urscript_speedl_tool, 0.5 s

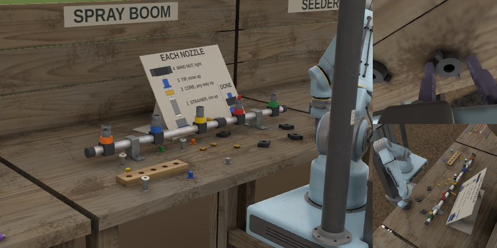R 458 538 1853, 1 100 0, 90 -1 43, 43. Base. Camera 1375, 0 27 96, 100 -1 0

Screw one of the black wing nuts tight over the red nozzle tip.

speedl(in_tool([0.000, 0.002, 0.002, 0.00, 0.00, 0.00]), a=5)
rq_move(156)
set_base([0.000, 0.000, 0.000])
